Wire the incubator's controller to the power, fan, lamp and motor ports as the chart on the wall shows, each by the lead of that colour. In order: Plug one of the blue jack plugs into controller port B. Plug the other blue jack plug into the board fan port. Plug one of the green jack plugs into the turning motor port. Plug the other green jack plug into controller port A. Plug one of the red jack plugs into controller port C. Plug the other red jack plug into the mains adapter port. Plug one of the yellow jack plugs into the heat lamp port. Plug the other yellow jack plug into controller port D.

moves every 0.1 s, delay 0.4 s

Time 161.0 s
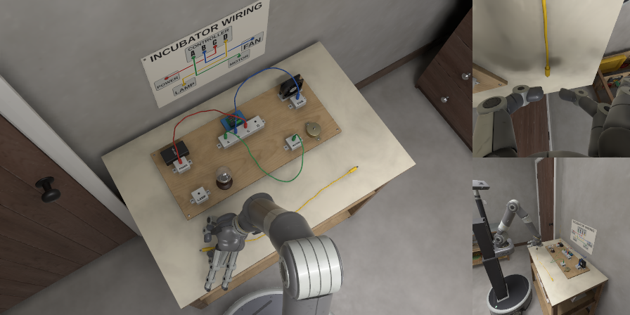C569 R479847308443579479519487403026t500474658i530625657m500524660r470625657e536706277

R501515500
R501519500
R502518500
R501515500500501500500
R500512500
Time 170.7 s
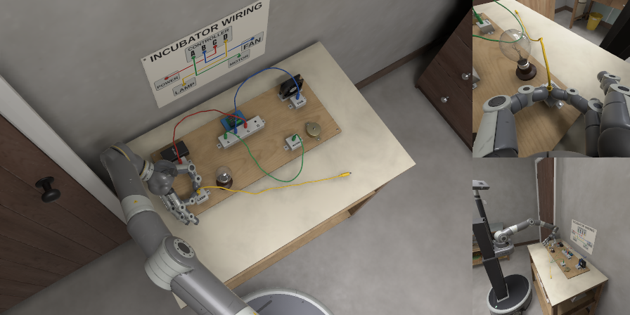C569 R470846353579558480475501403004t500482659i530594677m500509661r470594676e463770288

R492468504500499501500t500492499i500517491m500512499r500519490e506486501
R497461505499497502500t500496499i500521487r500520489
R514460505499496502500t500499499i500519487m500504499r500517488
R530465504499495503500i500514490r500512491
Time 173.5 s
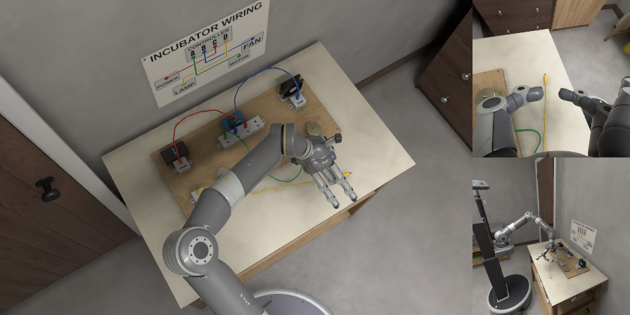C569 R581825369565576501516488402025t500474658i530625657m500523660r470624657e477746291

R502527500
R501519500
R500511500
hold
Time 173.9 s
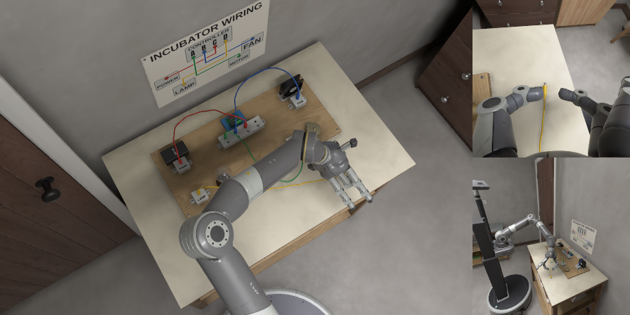C569 R592840370563578503522486404025t500474658i530625657m500523660r470624657e485751300

hold
hold
hold
R499507500500498500500
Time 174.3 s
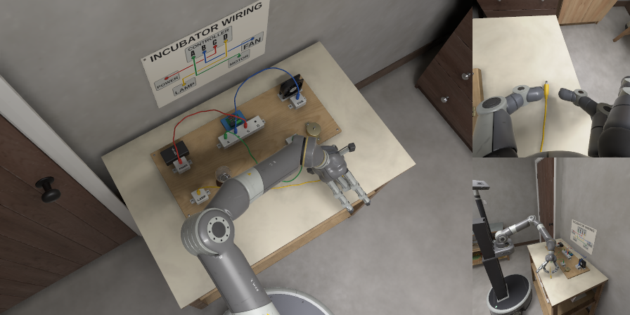C569 R592847370563578504523487404025t500474658i530625657m500523660r470624657e485755302

R499515500
R500519501500498500500
R500519501500498500500
R500515500
R499512499
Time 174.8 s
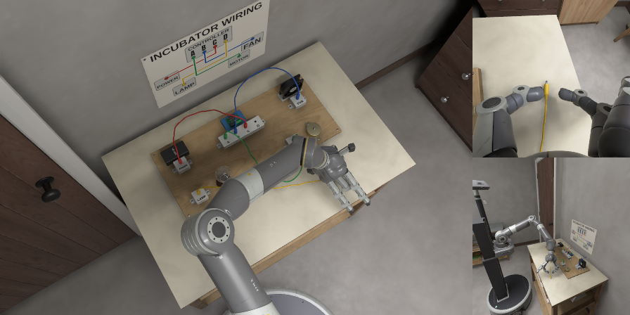C569 R592849370562578505524487404025t500474658i530625657m500523660r470624657e485755302

R499510500
R500507500
hold
hold
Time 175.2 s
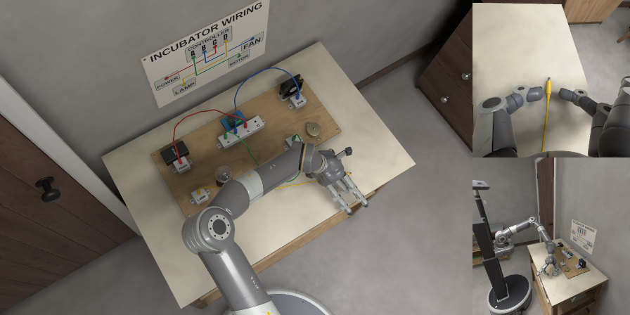C569 R592856370562578506526486404025t500474658i530625657m500523660r470624657e485759304

Rt500503501m500496500
Rt500504501m500495500
Rm500495500
Rt500503501m500495500
Rt500503501m500495500
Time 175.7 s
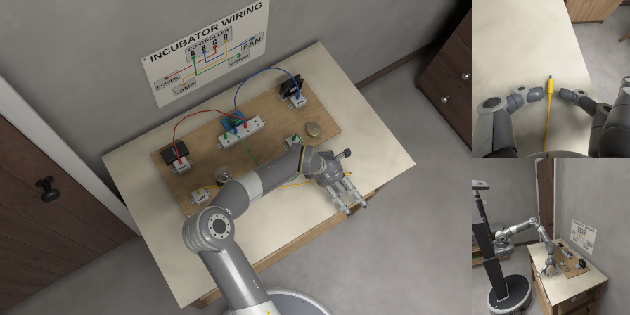C569 R592859371562578507526487404024t500475657i530625657m500523660r470624657e485761305

Rm500495500
Rt500503501m500495500
Rt500503501m500495500
Rt500504501m500495500
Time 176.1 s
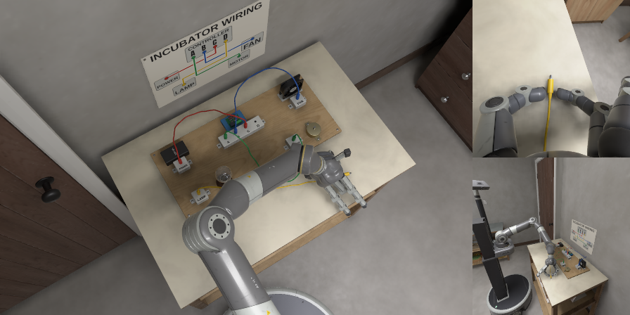C569 R592859371562578507526487404016t500479657i530625657m500518660r470624657e485761305

Rt500504500m500495500
Rt500501499i500499501m500496498
Rt500507495i500494505m500487491r500495505
Rt500512492i500493506m500478485r500493506
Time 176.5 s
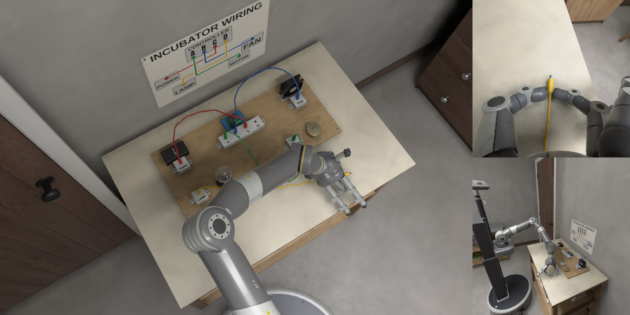C569 R592859371562578507526487404006t500482658i530625657m500512660r470624657e485760305

Rt500515491i500493506m500476483r500493506
Rt500516491i500492506m500475483r500492506
Ri500492506r500492506
Ri500492506r500492506
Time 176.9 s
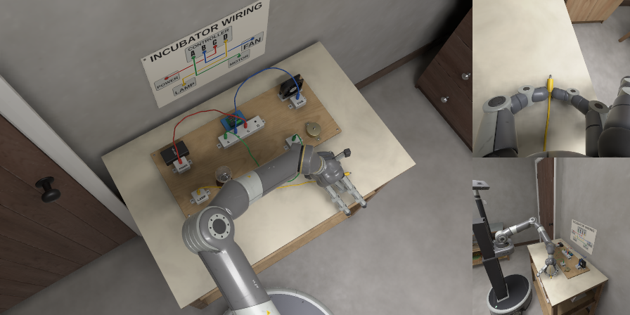C569 R592859371562578507526487404004t500483658i530623658m500510660r470624658e485761305

Ri500492505m500475482r500492505
Ri500492505r500492505
R500498500
R500493501i500494503r500492505
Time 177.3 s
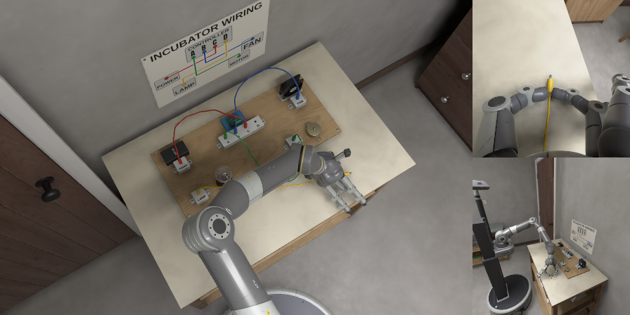C569 R592859371562578507526487404004t500483658i530614666m500510661r470614666e485761305

R500490502
R499488501500500501500i500496502r500493504
R498483500500500503500t500515491i500495502m500477484
R496477500500502505500t500511493i500494503m500482488r500495502
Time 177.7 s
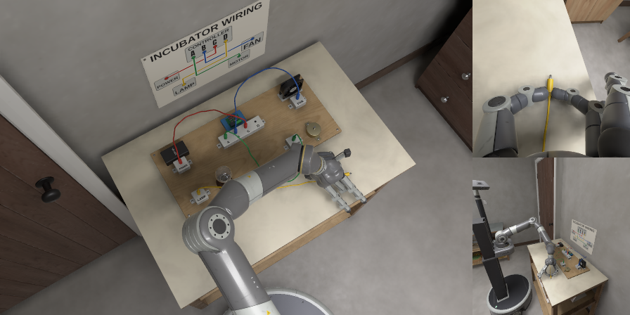C569 R592859370562578506526486404004t500483658i530605672m500510661r470610669e485760305

R489475501499504510500t500508496i500494503m500487492r500495502
R481475502497505514500t500508495m500486491r500496502e524464496
R475477503497506516500t500510494i500498500m500484489r500496502e526466496
R470480504497506518500t500512493i500500499m500481488r500497501e525472497
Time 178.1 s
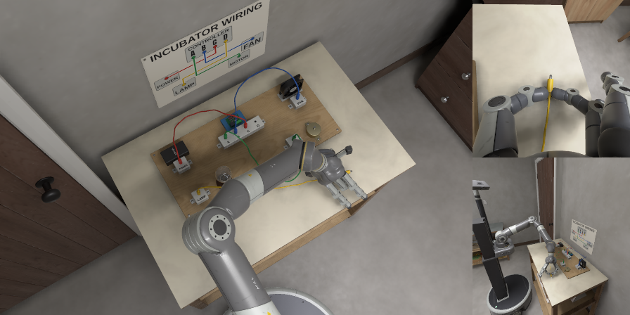C569 R591854371561579506526487404004t500483658i530600674m500510661r470602673e486756303

R467482506497506518500t500513492m500479486e525477498
R465483508497506518500t500515491m500477484
R464484510498506519500t500516490i500501500m500475482
R463485512498505519500
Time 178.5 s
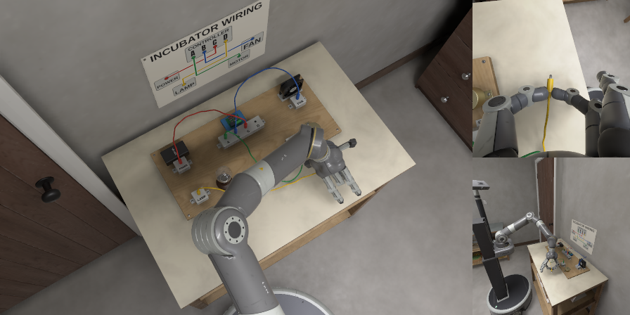C569 R583843372545589500522489403004t500483658i530593677m500510661r470596676e494742301

R463487514499505519500
R464489516499506519500
R465489518499506519500
R466490521499505520500
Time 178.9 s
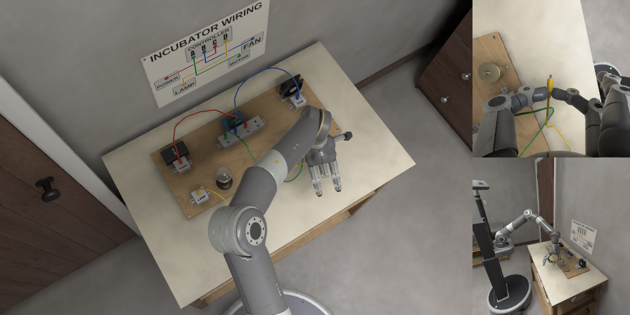C569 R567835375520598495516491402004t500483658i530594676m500510661r470594677e504734300

R467491523500505520500
R468492524500505519500
R470493525501505519500
R472495527501505520500
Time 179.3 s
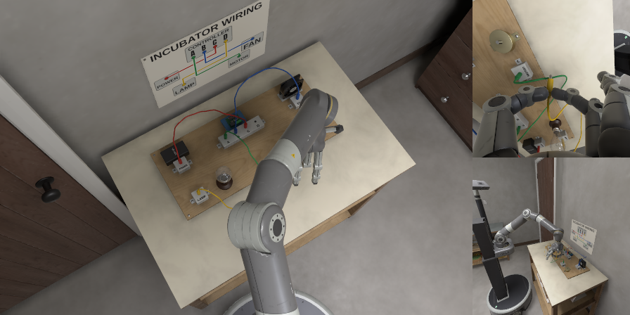C569 R551830382493600493509494401004t500483658i530594676m500510661r470594676e514731302

R475497528501505520500
R476498530502505519500
R478500529502505519500
R481502528503505520500
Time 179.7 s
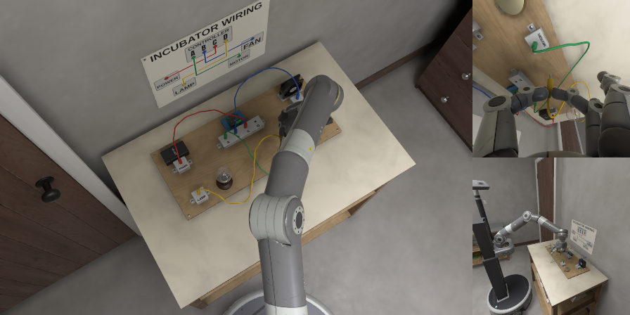C569 R537826392466594495503496400004t500483658i530594676m500510661r470594676e525735307

R485505527503505519500
R487509524503505518500
R490514518503504516500
R495517513502503513500
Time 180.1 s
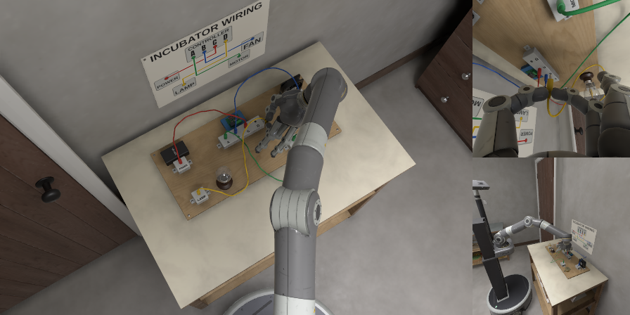C569 R526824405442581500497497400004t500483658i530594676m500510661r470594676e537745314

R497518507502503509500
R499517503501502506500
R499509500t500515491m500477484
R500503500t500512493i500497501m500482488r500498501
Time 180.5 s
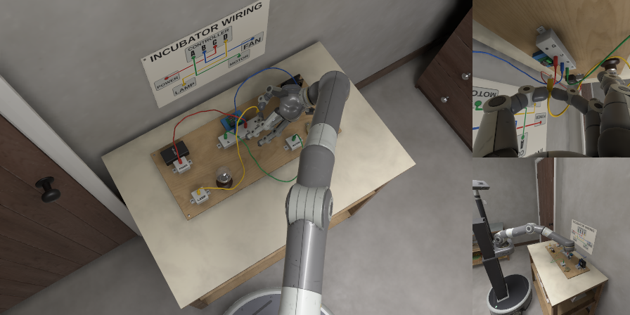C569 R520827415424564506491500400004t500483658i530594676m500510661r470594676e546758319

Rt500508495i500496501m500487492r500496501
Ri500498501r500498501
Ri500501500r500501500
Rt500509495i500502499
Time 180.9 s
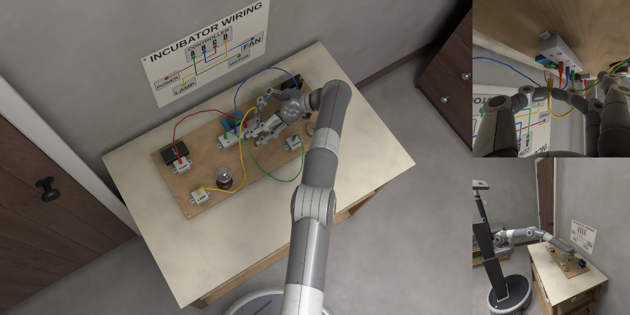C569 R519834417418557509489500401004t500483658i530594676m500510661r470594676e549764320

hold
hold
hold
hold
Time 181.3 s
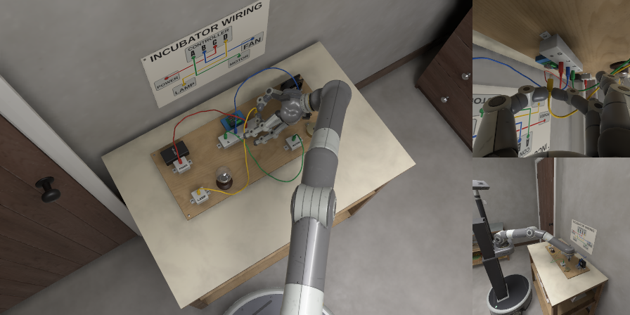C569 R519834417418557509489500401004t500483658i530592677m500510661r470592677e549764320

R500505500501500500500
R500511500502500500500
R500513499i500501500r500501499
R500511499501500500500
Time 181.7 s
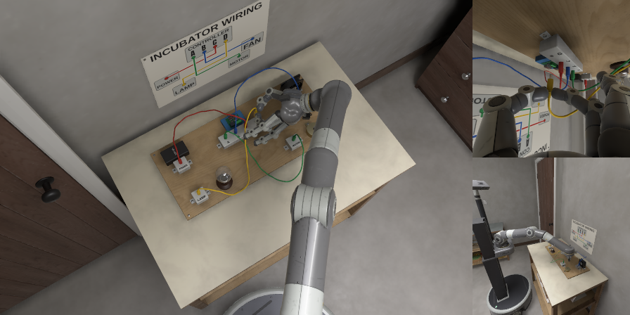C569 R519834417418557509489500401004t500483658i530593677m500510661r470594677e549764320

R501509499502500499500
R501509500
R500507500
R500506500501500500500
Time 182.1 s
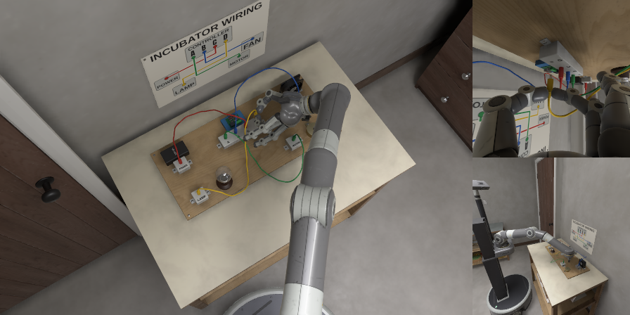C569 R519837417418556510489502401004t500483658i530593676m500510661r470594677e549765321

R500505500
R500504500
R500503500
R500503499
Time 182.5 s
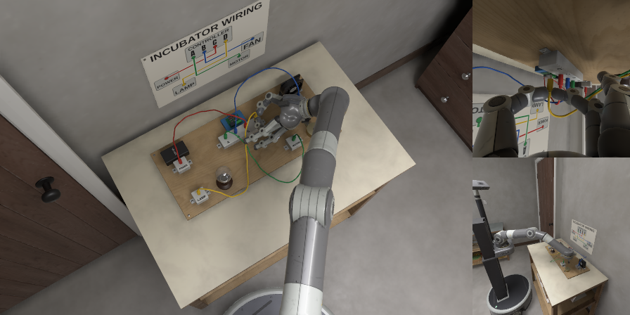C569 R519841417419557511489504401004t500483658i530594676m500510661r470594676e548766321

R500503499
R500503500
R500503500m500485492
R500504500t500511494m500483490
